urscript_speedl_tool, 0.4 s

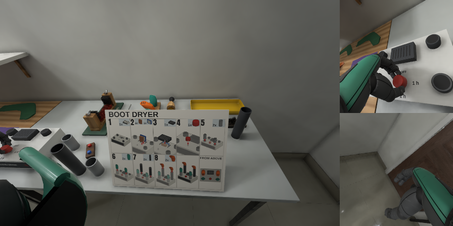R 525 304 71, -1 100 0, 88 1 47, 68, tips 15 5 124, 23 88 126, 6 88 125, -10 40 66, -21 39 60. L -749 437 336, 2 100 1, 39 0 -92, 25, tips 16 -26 124, 23 -66 125, 6 -66 125, -10 -43 56, -22 -42 51. Base. Head 27 33. Camera 539, -4 64 76, 100 6 0

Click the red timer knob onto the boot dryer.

speedl(in_tool([0.000, 0.000, 0.000, 0.00, 0.00, 0.00]), a=5) # right
rq_move(73) # right
set_thumb([0.000, 0.000, 0.000]) # right
set_index([0.000, 0.000, 0.000]) # right
set_middle([0.000, 0.000, 0.000]) # right
set_ring([0.000, 0.000, 0.000]) # right
set_little([0.000, 0.000, 0.000]) # right
speedl(in_tool([0.001, 0.000, 0.011, 0.00, 0.00, 0.00]), a=5) # left
rq_move(226) # left
set_thumb([-0.003, 0.000, 0.000]) # left
set_index([0.000, 0.000, 0.000]) # left
set_middle([0.000, 0.000, 0.000]) # left
set_ring([0.000, 0.000, 0.000]) # left
set_little([0.000, 0.000, 0.000]) # left
set_base([0.000, 0.000, 0.000])
set_head([0.00, 0.00])
